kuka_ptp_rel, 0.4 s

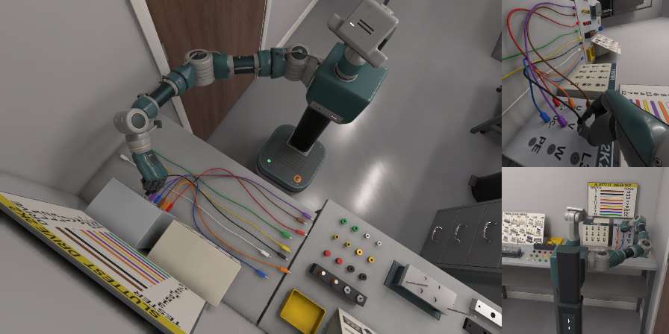R joints 88 54 -67 61 115 -68 -103, 705 -321 177, 68 1 -73, -2 100 0, 0, tips 16 37 123, 16 58 125, 6 45 62, -10 43 55, -22 42 50. Torso joints 598. Base. Camera 704 -1 1003, -28 -11 -95, -55 84 6

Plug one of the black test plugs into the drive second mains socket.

PTP_REL {A1 0.20, A2 -1.38, A3 0.12, A4 -2.31, A5 -0.16, A6 -0.44, A7 -0.95}
GRIP(0.2)
SET_thumb({thumb_x 1.0, thumb_y 3.2, thumb_z -2.1})
SET_index({index_x 0.7, index_y -3.1, index_z -2.1})
